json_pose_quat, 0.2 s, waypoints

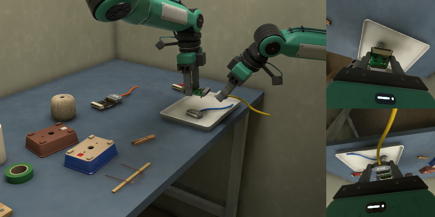R 310 275 97, 29 44 -85, -83 56 0, 54. L 365 365 95, -6 -11 -99, 88 -47 0, 59. Camera -671 555 493, 91 -9 -41, -9 -100 2
{"right": {"position": [0.310, 0.275, 0.097], "rotation": [0.241, -0.448, 0.851, 0.129], "gripper": 0.054}, "left": {"position": [0.365, 0.365, 0.095], "rotation": [0.031, 0.855, 0.514, -0.053], "gripper": 0.059}}

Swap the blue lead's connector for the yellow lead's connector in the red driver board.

{"right": {"position": [0.310, 0.276, 0.097], "rotation": [0.241, -0.449, 0.851, 0.129], "gripper": 0.044}, "left": {"position": [0.375, 0.447, 0.086], "rotation": [0.047, 0.658, 0.751, -0.043], "gripper": 0.049}}
